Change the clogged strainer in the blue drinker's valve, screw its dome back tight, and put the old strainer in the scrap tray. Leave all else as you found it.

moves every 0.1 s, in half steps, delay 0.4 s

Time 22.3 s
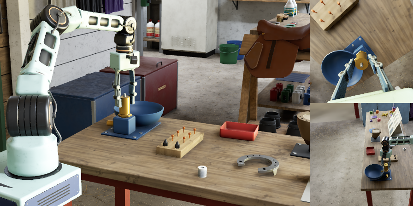C516 R472635714500600500426500432050e420556644

R500500500498608501500
R500500500500608500500e488516507
R502500499501608502500
R500502500501606502500e489518509
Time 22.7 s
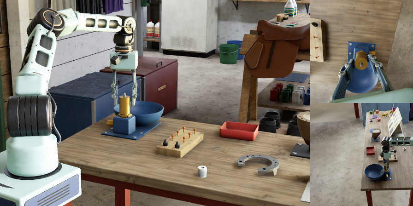C516 R471635714500600501401500516050e417559645

R500500500500608500500
R498500501500608500500
R500500500501608502500e492516507
R502500499500600500500
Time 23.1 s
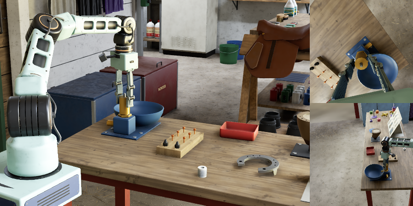C516 R471635714500600500444500583050e415563647

R500500500500560500500
R498500501500522500500
hold
R500500500500500500479
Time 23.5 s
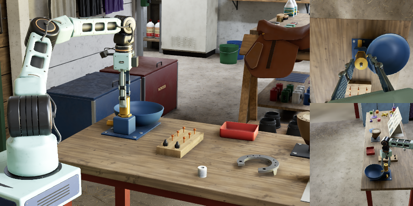C516 R471635714500600500523500597050e412566649

hold
hold
hold
hold
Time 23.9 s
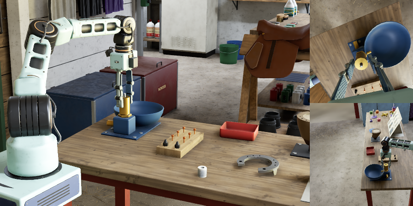C516 R471635714500600500548500587050e412567649

hold
R500500500500492500500
R500500500500454500500
R500500500500414500500e505492497
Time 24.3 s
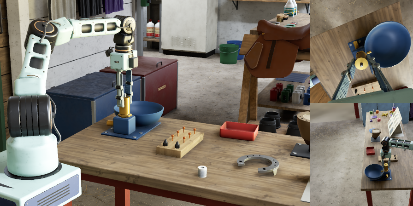C516 R471635714500600500548500587039e412567649

R500500500500398500500
R501500502500394500500
R501500502500392500500e510484494
R501500502500392500500
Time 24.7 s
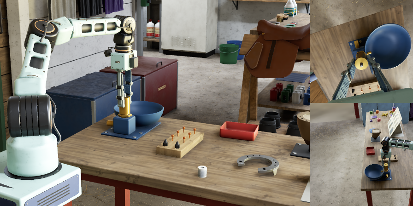C516 R471635714500600500535500594039e412566649

R500500500500394500500
R500500500502390499500e506486491
R500500500502394499500
R500500500499394498500
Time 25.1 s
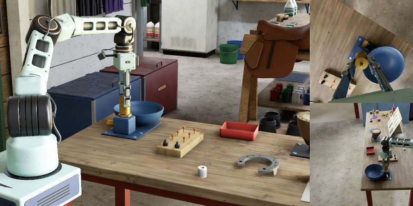C516 R471635714500600500457500590039e414563648

R500500500499392498500
R500500500499392498500e510486494
R500500500500394500500
R500500500502390499500
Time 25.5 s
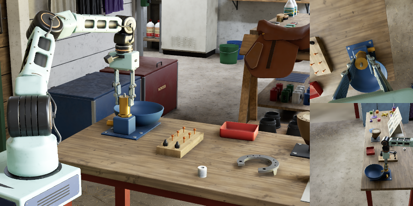C516 R471634714500600500405500531039e416560646

R500500500502392499500e511486491
R500500500501392497500
R501500502501394497500
R501500502500392500500
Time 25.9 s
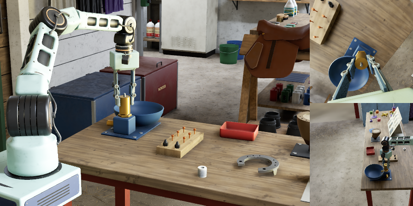C516 R471634714500600500412500452039e419556644

R501500502500392500500e514490492
R501500502500392500500
R501500502502392499500
R501500502502400499500
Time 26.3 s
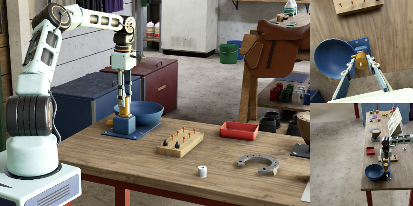C516 R471634714500600500474500403039e423553642

R501500502500438500500
R501500502500478500500
hold
hold
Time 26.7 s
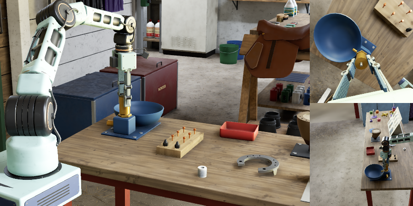C516 R471634714500600500552500415039e426551640

R501500502502500499511
Re492502502
hold
hold
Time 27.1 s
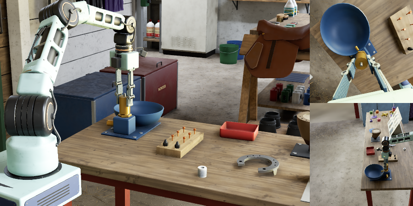C516 R471634714500600500574500433039e428550639

hold
hold
R500500500500524500500
R499500498498568501500
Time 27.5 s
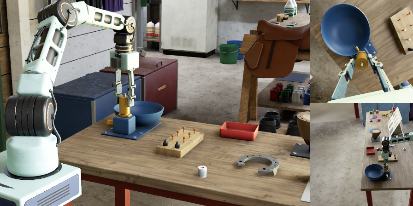C516 R471634715500600500574500433050e427550639

R499502498499598503500
R498500501501606502500e480512510
R500500500500608500500
R498502501500606500500
R501500502500606500500e483512510
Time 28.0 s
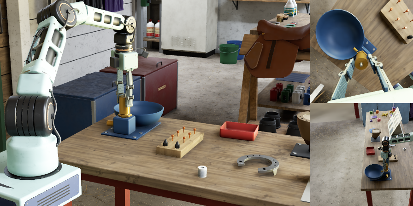C516 R471634714500600500548500412050e427551640

R500500500500606500500
R500502500500608500500
R500500500499606503500e486520511
R502500499499606503500
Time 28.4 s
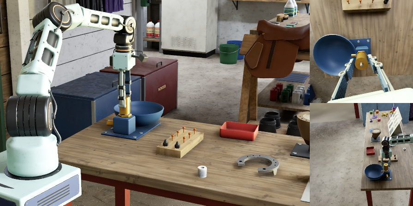C516 R471634714500600500469500405050e423553642

R500500500500606500500
R500500500500606500500e485514507
R500500500501606502500
R500502500501608502500e487518510
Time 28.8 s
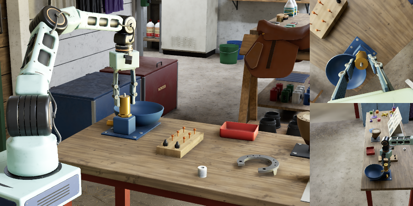C516 R471634714500600500409500457050e419556644

R499500498500608500500
R498500501498606501500
R500500500498608501500e494518509
R503500501500606500500
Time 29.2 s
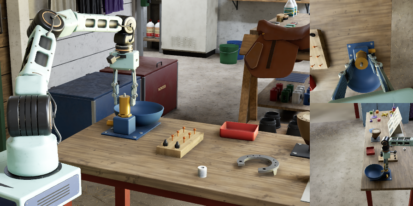C516 R471634714500600500407500537050e417559646

R498500501500606500500e488518507
R500500500501608502500
R500502500501608502500
R500500500500582500500e493514504
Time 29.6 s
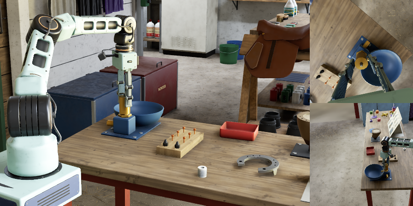C516 R471634714500600500454500589050e414563648

R500500500500540500500
hold
hold
R500500500500500500479
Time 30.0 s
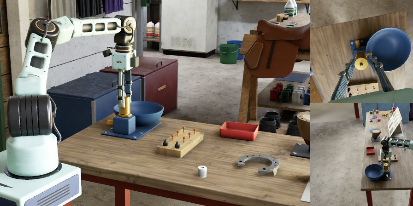C516 R471634714500600500539500592050e413566649

hold
hold
hold
hold
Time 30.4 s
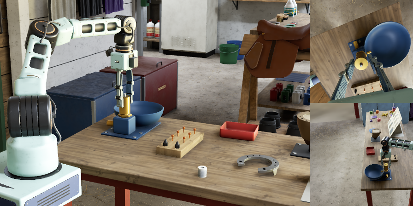C516 R471634714500600500548500588050e412568650

hold
R500500500500476500500
R500500500500432500500
R500500500500402500500e504488495
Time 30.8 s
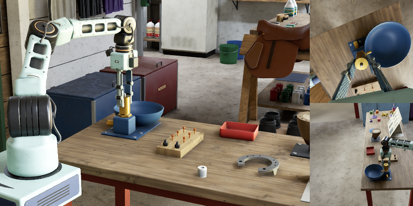C516 R471634714500600500548500588040e412568650

R500500500502394499500
R501500502501392497500
R501500502502392499500e508486493
R501500502500392500500
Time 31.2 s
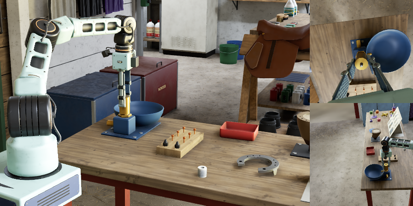C516 R471634714500600500517500599040e413566649

R501500502500392500500
R501500502500392500500
R501500502500394500500e509486492
R501500502502392499500
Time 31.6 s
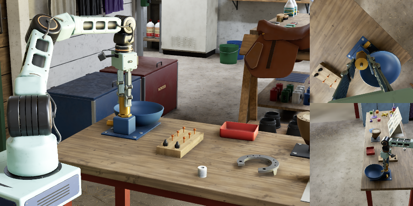C516 R471634714500600500449500586040e414563648

R501500502502392499500
R501500502502392499500e511488491
R501500502501392497500
R499500503501394497500
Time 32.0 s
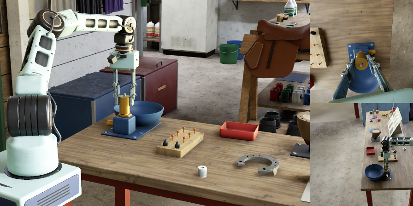C516 R471634714500600500401500512040e417559646

R499498503502394499500
R501498502502394499500e511484491
R500498500502392499500
R500498500502394499500
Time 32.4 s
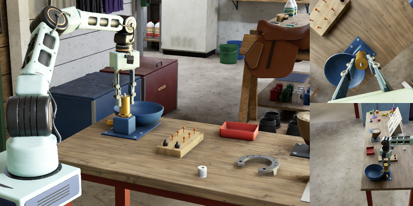C516 R471634714500600499424499435040e420557644

R500496500502392499500e514486489
R500496500502392499500
R500494500502392499500
R500494500500416500500
